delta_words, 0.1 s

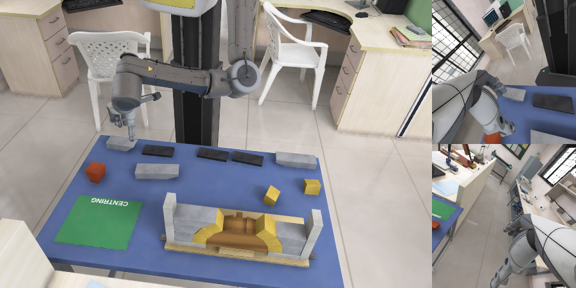R -648 304 986, 0 100 0, -39 0 -92, 104, tips 9 -10 133, 25 112 135, 7 113 135, -11 113 131. L -266 646 796, 0 100 -1, 58 0 -82, 69, tips 12 -8 134, 25 -94 136, 7 -93 136, -11 -44 71. Base. Camera 799, 3 66 75, 100 -4 0

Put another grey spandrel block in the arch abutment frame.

R right 0 L left 24 down 19 away 33 cw 15 open 1t500500500i500500500m500500500r500500499 B500500500
